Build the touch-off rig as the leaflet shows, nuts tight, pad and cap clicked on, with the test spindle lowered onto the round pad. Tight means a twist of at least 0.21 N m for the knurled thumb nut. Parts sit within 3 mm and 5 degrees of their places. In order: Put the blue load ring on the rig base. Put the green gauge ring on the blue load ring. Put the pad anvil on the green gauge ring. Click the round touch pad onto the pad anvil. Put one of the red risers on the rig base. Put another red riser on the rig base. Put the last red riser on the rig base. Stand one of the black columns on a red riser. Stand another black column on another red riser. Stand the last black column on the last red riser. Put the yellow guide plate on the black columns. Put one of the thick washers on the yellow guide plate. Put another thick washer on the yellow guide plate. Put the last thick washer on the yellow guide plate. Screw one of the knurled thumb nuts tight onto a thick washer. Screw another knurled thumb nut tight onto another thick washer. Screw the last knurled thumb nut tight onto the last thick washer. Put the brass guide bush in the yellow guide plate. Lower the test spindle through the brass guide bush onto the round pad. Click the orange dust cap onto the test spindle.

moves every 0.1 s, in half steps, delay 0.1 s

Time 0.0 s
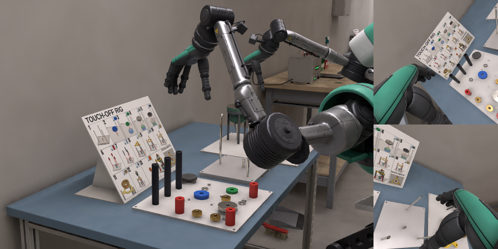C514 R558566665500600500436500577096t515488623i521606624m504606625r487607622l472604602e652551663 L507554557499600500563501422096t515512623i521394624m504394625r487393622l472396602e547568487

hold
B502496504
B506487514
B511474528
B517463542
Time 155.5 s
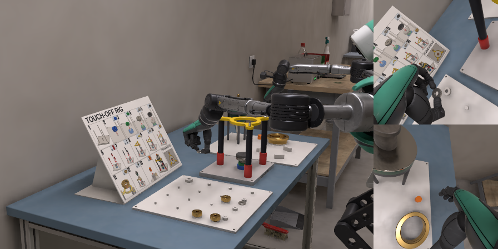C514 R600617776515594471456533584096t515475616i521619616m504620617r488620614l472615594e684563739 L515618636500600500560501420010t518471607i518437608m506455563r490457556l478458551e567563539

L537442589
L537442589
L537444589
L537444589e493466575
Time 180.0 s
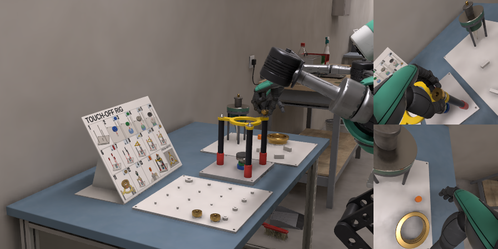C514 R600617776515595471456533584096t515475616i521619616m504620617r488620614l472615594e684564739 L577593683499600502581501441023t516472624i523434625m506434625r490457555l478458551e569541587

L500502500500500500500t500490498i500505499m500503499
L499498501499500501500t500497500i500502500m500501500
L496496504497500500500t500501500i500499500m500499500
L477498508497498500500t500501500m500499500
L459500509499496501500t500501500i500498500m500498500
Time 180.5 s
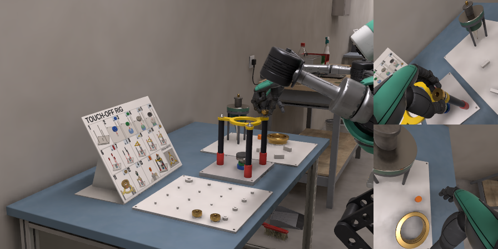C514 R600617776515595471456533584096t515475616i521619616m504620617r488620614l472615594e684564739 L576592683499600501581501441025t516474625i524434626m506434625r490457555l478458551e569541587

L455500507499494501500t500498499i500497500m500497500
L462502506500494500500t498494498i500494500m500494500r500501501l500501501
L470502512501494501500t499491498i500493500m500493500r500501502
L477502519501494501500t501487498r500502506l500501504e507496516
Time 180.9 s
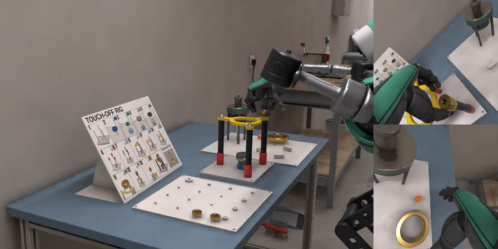C514 R601616776515595471456532584096t515475616i521619616m504620617r488620614l472615594e684564739 L570592684499600499582500443046t514491625i524430626m506430625r490457556l478459551e569542588

L491500525501494501500t505486499r500501504l501501504
L503498527500494500500t508488499r500502507l501501506
L515498525501494499500t509493500r500501505
L521498519503494500500t511498500r500501504l500501504
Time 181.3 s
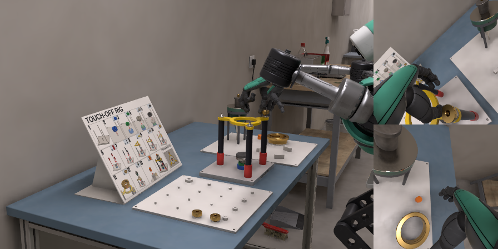C514 R600617776515595471456533584096t515475616i521619616m504620617r488620614l472615594e684564739 L567593687499600499584501446040t508480623i524425626m506425625r490459561l478460555e570542591

L524500508501494501500t508503501r500500502l500500502
L523500498500494500500t505507502
L520500489500494500500t501509502
L516500482500494500500t498511502
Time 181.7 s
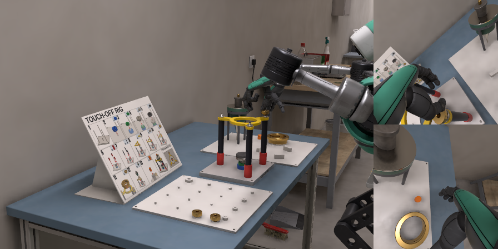C514 R601617776515594471456533584096t515475616i521619616m504620617r488620614l472615594e684564739 L571592691499600500586501449032t521472623i524425626m506425625r490460566l478461559e571541594

L509500475500494500500t495511502
L501500472500494500500t492512502
L491502473t490510501
L480502475497496500500t489506500
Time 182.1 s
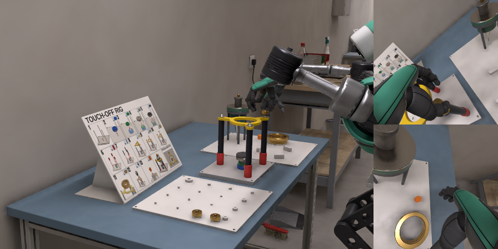C514 R601617776515594471456533584096t515475616i521619616m504620617r488620614l472615594e684564739 L573592688499600501588501452039t525479624i524425626m506425625r490460566l478461559e571541592

L474502484497494500500t488499499
L472500493500494500500t489493499
L476500506500494500500t494490499e503496503
L483500514500494500500t499489499
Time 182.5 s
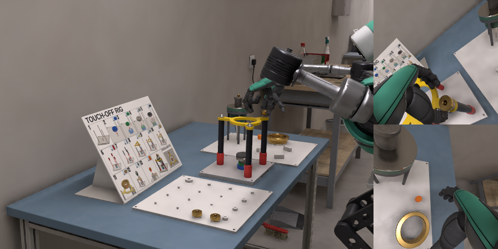C514 R600617776515595471456533584096t515475616i521619616m504620617r488620614l472615594e684564739 L569593684499600500590501456052t510492624i524425626m506425625r490460566l478461559e570541590

L491498520t503490500
L499498523501496501500t507490500
L508498523501494501500t510492501
L516500520500494500500t513496501
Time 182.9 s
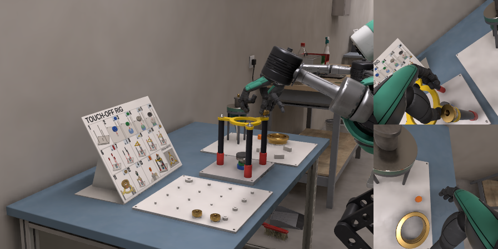C514 R600617776515595471456533584096t515475616i521619616m504620617r488620614l472615594e684564739 L566593686499600500591501459040t504481623i524425626m506425625r490460566l478461559e571541593

L524502516500494500500t514501501
L528502507501494499500t512506502
L527502494500494500500t508510502
L520500484500494500500t503513502
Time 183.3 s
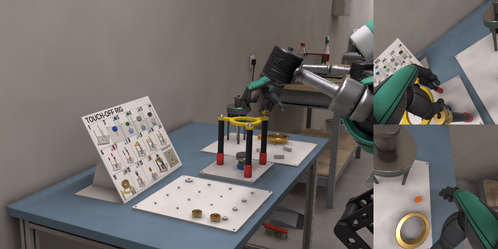C514 R600617776515594471456533584096t515475616i521619616m504620617r488620614l472615594e684564739 L570593690499600500593501462030t518470623i524425626m506425625r490460566l478461559e573541597

L513500476500494500500t499513501
L504500472t495512501
L495502474500496500500t493509501
L487502477500494500500t492505500
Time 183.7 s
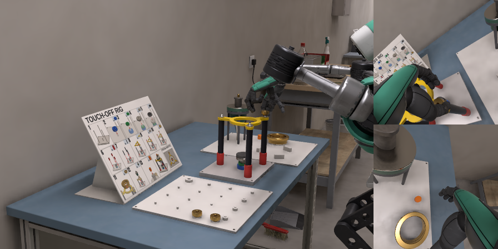C514 R601617776515594471456533584096t515475616i521619616m504620617r488620614l472615594e684564739 L573593686499600500594501466043t525483624i524425626m506425625r490460566l478461559e572540595

L478500482499494499500t490500500
L473500489499496499500t489494500
L475500499499494501500t490489500e503496500
Re500496500 L476500509t494485499
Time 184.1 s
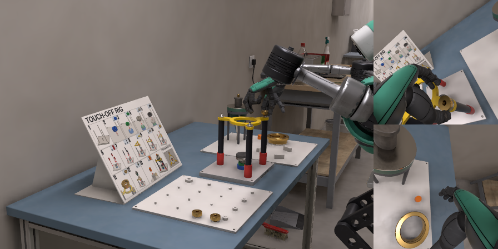C514 R601617776515595471456533584096t515475616i521619616m504620617r488620614l472615594e684564739 L570593683499600500595500469055t519495625i524425626m506425625r490460566l478461559e571540592

L484500518500494500500t500483499
L492498524t505484499
L504500524501494501500t510487500
L513500523501494501500t512493500
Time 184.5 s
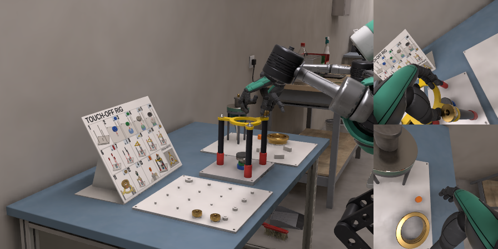C514 R600617776515595471456533584096t515475616i521619616m504620617r488620614l472615594e684563739 L566593685499600499596500472041t504481623i524425626m506425625r490460566l478461559e572540595

L522500518500494500500t512499501
L525502509500494500500t510505502
L524502496500494500500t507509502
L520502489t503512503
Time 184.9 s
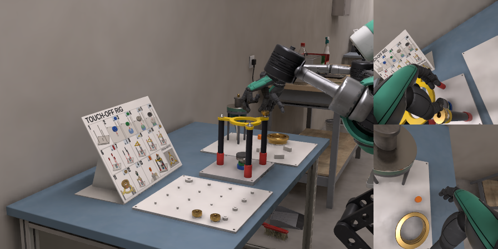C514 R600617776515594471456533584096t515475616i521619616m504620617r488620614l472615594e684563739 L569593689499600500597501476029t517469622i524425626m506425625r490460566l478461559e574540599

L514502489500498500500t499514502
L509502492500498500500t495516502
Lt492515501
Lt491511501
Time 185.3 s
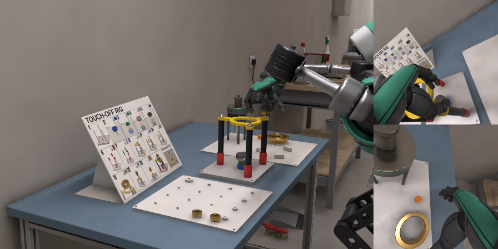C514 R601617776515594471456533584096t515475616i521619616m504620617r488620614l472615594e684563739 L572593688499600500598501478038t524478624i524425626m506425625r490460566l478461559e575540599

Lt491507500
L500500492t492502500
L501500483500498500500t493498500
L496498476500496500500t494495500
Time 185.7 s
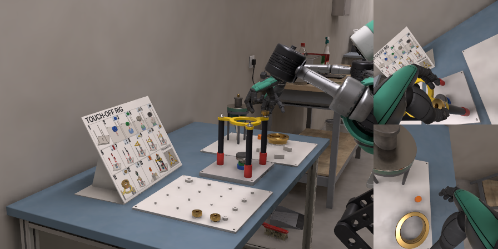C514 R601617776515594471456533584096t515475616i521619616m504620617r488620614l472615594e684563739 L572593687499600500598501479051t516491625i524425626m506425625r490460566l478461559e574540599

L491498476500494500500t496492499
L485498481500494500500t498490499
L479500487500494500500t501489499
L477500496500494500500t503489499
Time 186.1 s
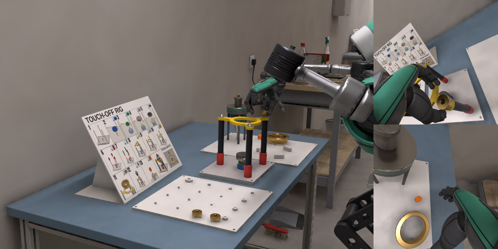C514 R601617776515595471456533584096t515475616i521619616m504620617r488620614l472615594e684563739 L571593683499600500598501482050t511490625i524425626m506425625r490460566l478461559e573539595

L477500505t505488499
L481500515500496500500t507490500
L487500521500494500500t509491500
L498500524500494500500t510494500
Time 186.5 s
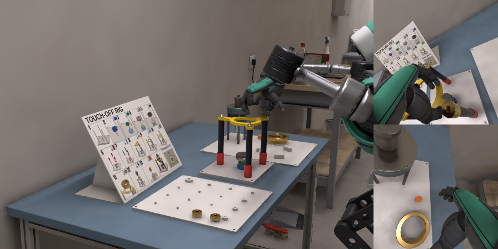C514 R600617776515595471456533584096t515475616i521619616m504620617r488620614l472615594e684563739 L567593682499600500599501485041t507481623i524425626m506425625r490460566l478461559e573540595

L508500526500494500500t510499501e516494526
L518500522500494500500t509503501e516494526
L522502515501494501500t507507502
L525500504501494501500t503510502
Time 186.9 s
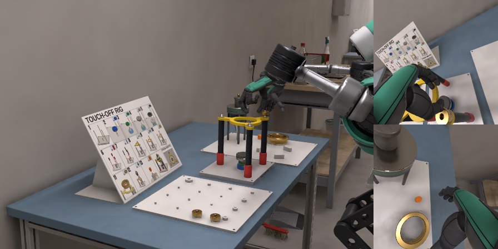C514 R600617776515594471456533584096t515475616i521619616m504620617r488620614l472615594e684563739 L567593687499600499599501489031t517471623i524425626m506425625r490460566l478461559e575540600

L523500492t500510502
L519500485500496500500t496511501
L515500478500496500500t493511501
L508500473499494499500t491509500
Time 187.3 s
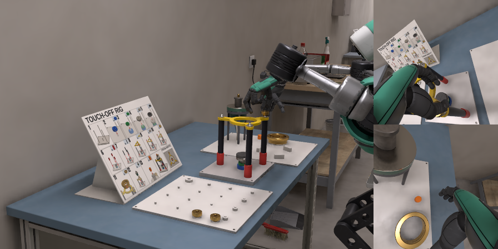C514 R600617776515594471456533584096t515475616i521619616m504620617r488620614l472615594e684563739 L571593687499600500600501493038t524478624i524425626m506425625r490460566l478461559e576539601

L497500470t490506500
L487500474500496500500t489500499
L479500481500494500500t490495499
L475500491500494500500t494492499
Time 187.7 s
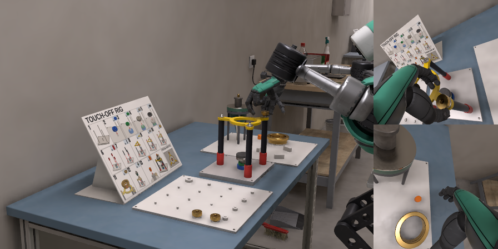C514 R601617776515594471456533584096t515475616i521619616m504620617r488620614l472615594e684563739 L572593682499600500600501496051t518491625i524425626m506425625r490460566l478461559e575539598

L474500502500494500500t498490500
L480498511t502490500
L487498518500496500500t506489500
L492498524500494500500t510490500
